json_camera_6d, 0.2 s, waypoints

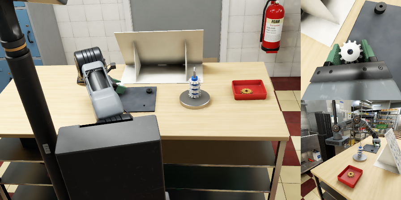R -149 -64 1638, 78 20 59, 45 49 -75, 55. Base. Camera 1747, -8 -81 -57
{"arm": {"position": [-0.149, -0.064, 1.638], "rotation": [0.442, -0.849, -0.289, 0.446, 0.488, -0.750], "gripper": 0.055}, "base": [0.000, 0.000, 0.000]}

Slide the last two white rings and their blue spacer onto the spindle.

{"arm": {"position": [-0.150, -0.087, 1.621], "rotation": [0.443, -0.848, -0.290, 0.446, 0.489, -0.750], "gripper": 0.046}, "base": [0.000, 0.000, 0.000]}
